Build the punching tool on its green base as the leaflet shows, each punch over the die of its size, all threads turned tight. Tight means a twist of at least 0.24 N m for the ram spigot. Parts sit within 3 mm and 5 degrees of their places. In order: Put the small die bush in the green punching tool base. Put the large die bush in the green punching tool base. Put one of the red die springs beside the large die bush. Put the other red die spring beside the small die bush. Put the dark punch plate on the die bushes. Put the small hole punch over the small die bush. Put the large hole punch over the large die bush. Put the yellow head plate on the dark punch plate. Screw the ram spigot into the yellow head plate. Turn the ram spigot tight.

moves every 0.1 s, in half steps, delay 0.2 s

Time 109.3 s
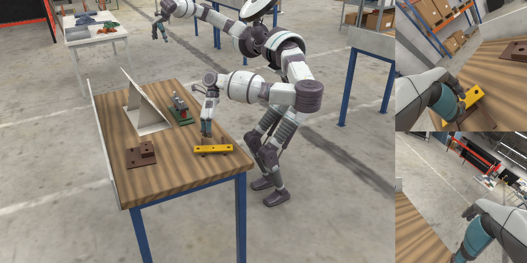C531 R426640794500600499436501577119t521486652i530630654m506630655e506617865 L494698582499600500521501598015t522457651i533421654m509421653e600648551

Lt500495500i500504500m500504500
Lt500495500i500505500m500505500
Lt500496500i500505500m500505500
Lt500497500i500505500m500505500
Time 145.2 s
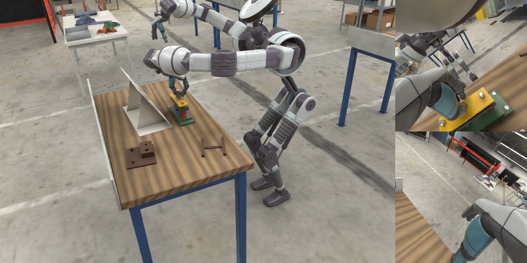C531 R425640794500600500436500577119t521486652i530630654m506630655e506618865 L458686665500600502400500500005t529450651i533426653m509425652e517619600

L503498510496608501500t493493498i500501500m500501500e488446545
L505498509496606501500m500502500e491484521
L507498510494572502500e495508504
L508498512497530503500t489497499i500502500
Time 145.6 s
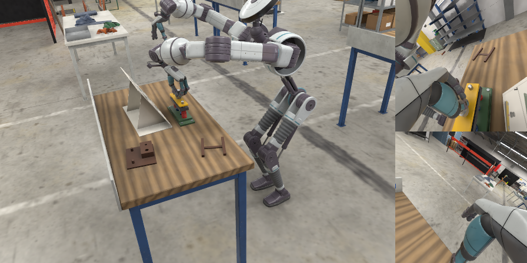C531 R425640794500600499436501577119t521486652i530630654m506630655e506618865 L458686665500600501427500569000t534444650i533426653m509427652e514610608

Lm500501500
hold
L503498503500500500500t488498500m500501500
Li499503500
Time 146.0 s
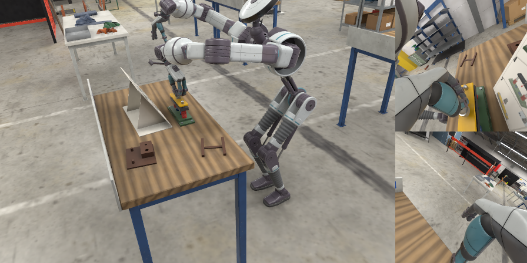C531 R425640794500600499436501577119t521486652i530630654m506630655e506618865 L458686665500600500432499573000t535443649i533426653m509428652e514611608

Li499503499m500501499
Lt490497499i500504499m500502500
Lt490496499i500504499
hold
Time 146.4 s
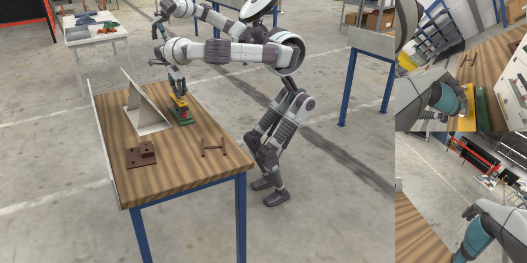C531 R426640794500600499436501577119t521486652i530630654m506630655e506618865 L458685665500600501431500573000t533443650i533427653m509429652e514611607

Lt493496499
L506498507t492500500i499502499m500499500
Lt490511502i500498500m500494501
L504498507499500502500t489521503i500493501m500490502
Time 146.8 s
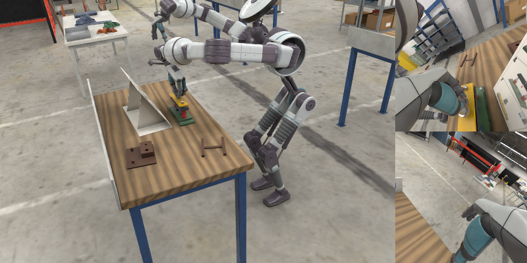C531 R426640794500600499436501577119t521486652i530630654m506630655e506618865 L458685665500600501431500573000t534443650i533426654m509430652e514611607

Lt488522503i501493501m500490502
L504498513498490501500t486524503e497488511
L503500520498476501500t485523502e495482518
L503500524498466501500t483520502
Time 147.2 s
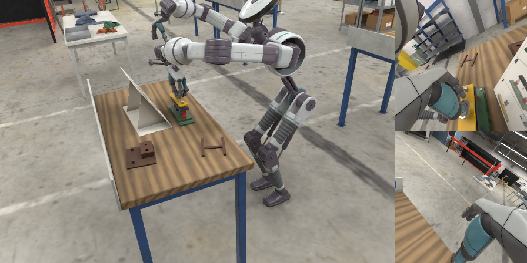C531 R426640793500600500436500577119t521486652i530630654m506630655e506618865 L458685665500600500427500568020t532460652i534419655m509419654e514611608

L503500520498464501500t482513500
L501500510499448502500t490502499e499506498
L499500502499424502500t502493500e502510491
L498502499500410500500t506490500e511510478
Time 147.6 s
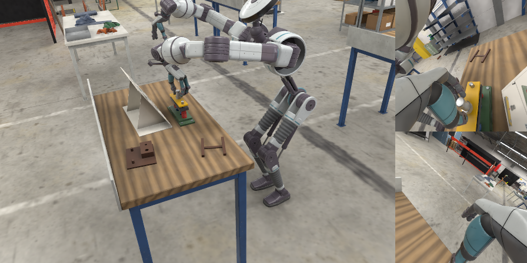C531 R426640795500600499436501577119t521486652i530630654m506630655e506618866 L459685669499600499411500546037t514476653i534419655m509419654e513611610

L498502501500406500500t507491500e518510468
L498500501500406500500e529506457
L500500500502406499500t504498500i500501500m500501500e538500450
L501498498502422501500i500505500m500504500
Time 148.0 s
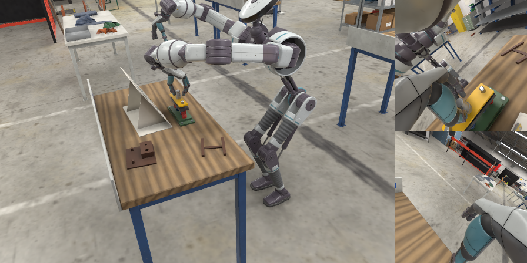C531 R426640794500600499436501577119t521486652i530630654m506630655e506618865 L458685669500600498402500480030t518469653i534419655m509419654e516612604

L501498498502446501500i500506500m500505500
L501500498502470499500i500506500m500505500
L500500500500486500500i500506500m500505500
Li500506500m500505500e502494499
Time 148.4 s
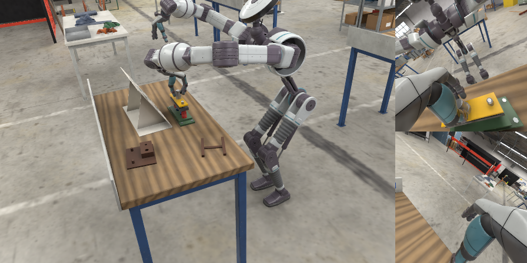C531 R426640794500600499436501577119t521486652i530630654m506630655e506618865 L458685669501600499419500442026t520471654i534425655m509423655e522613596

Li500506500m500505500
L502500499i500506500m500505500
Li500506500m500505500
Lm500505500
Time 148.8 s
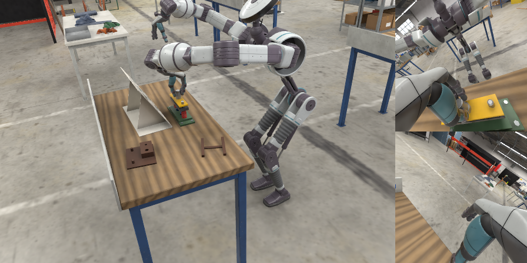C531 R426640794500600499436501577119t521486652i530630654m506630655e506618865 L458685669500600499420500440019t521471654i534432655m509430655e523612596

Lt501494499i499503499m500501499
Lt502481496i498507497m499506497
L500502500500510500500t503469491i496512494m499511494
L500500500500526500500t504463488i496516493m499514493e486500516
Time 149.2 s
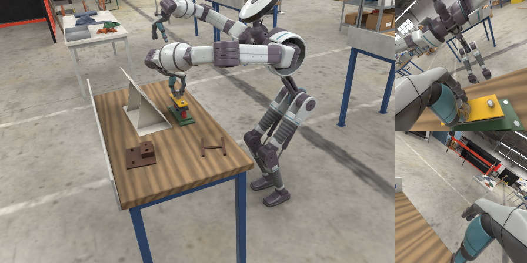C531 R426640794500600499436501577119t521486652i530630654m506630655e506618865 L458685669500600499420500440016t521469653i534434655m509432654e523612596

L500500500500534500500i496516493
L498500501500534500500t504464488i496517493m498515492
L498500501500536500500e478500527
L499500502500536500500
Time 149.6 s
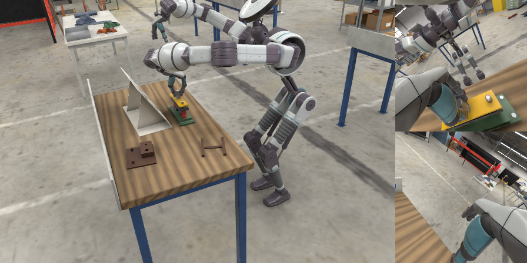C531 R426640794500600499436501577119t521486652i530630654m506630655e506617865 L458685669500600499409500458014t522467653i534434655m510432654e519613599

L497500503498536501500
L497500503498536501500e484498523
L497500505500536500500
L497500505500534500500e486494523
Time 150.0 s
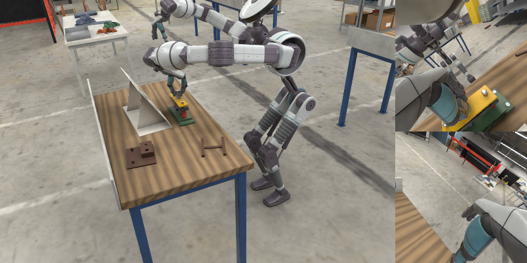C531 R426640794500600499436501577119t521486652i530630654m506630655e506618865 L458685668500600499401500487014t522467653i534433655m508432654e516613604

L497500505500524500500
L497500505498512501500t501466488i495519491
hold
hold
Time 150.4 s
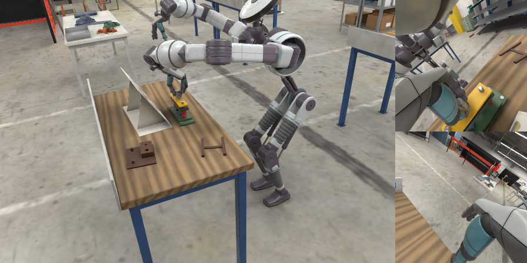C531 R426640794500600499436501577119t521486652i530630654m506630655e506618865 L458685668500600499400500501014t523466653i534433655m508432654e514612607

L497500505501520502500t500469490i496518493m499513493
L497500505501538502500t499473492i497516494m500511494e490498515
L498500507500544500500t499477493i497514495m500510495
L498500507500546500500t498479494i497513495m500510495e491474527
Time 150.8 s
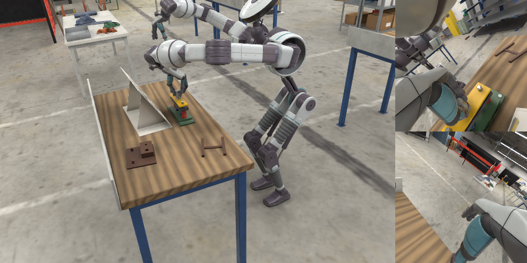C531 R426640794500600499436501577119t521486652i530630654m506630655e506618865 L458685668500600499402500518014t523466653i535433656m509432655e514612608

L497500505500546500500t498481495i496512495m499509496e498456530
L498500507501546502500t498482496
L498500507501546502500t498483496i496512496e499482513
L498500507500544500500t498488497i497509497m499507497
